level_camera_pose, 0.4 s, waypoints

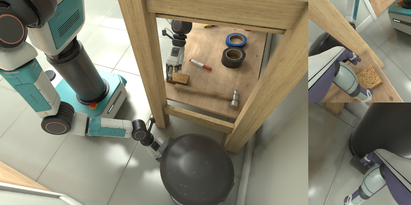R -97 928 291, -12 99 11, 77 17 -62, 93, tips 15 -10 122, 21 103 119, 4 105 123, -13 105 119, -28 102 98. L 2 705 633, 0 100 0, 39 0 92, 79, tips 15 -1 122, 24 -94 122, 6 -95 123, -8 -31 78, -18 -32 71. Camera 1018, -11 84 53, 99 13 0
R476732323488599511577517438093t500500500i500500500m500500500r500500500l500500500 L500676408500600500539500592079t500500500i500500500m500500500r500500500l500500500

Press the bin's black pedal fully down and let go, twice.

R475742323 L500686408500600500539500592079l501500500
